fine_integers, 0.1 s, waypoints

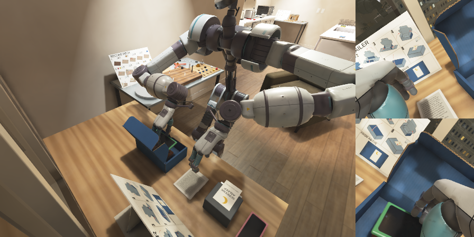R 605 20 115, 1 -2 -100, 100 2 1, 44, tips 19 28 152, 31 96 155, 6 88 151. L 609 280 154, 0 -1 -100, -100 -2 0, 73, tips 22 -11 153, 30 -104 155, 6 -105 155. Base. Camera 1031 522 751, -58 -54 -62, -70 71 4
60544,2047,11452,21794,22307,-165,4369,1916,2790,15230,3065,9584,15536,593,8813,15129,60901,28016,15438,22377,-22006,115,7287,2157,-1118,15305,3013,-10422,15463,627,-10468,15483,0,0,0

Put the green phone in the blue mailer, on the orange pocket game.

61060,2050,6241,21823,22235,-141,2967,2493,5830,14309,2917,6864,14881,586,8883,15184,60811,27957,15572,22379,-22009,116,7277,2162,-1050,15308,3013,-10502,15464,626,-10452,15480,-62,-12,-2
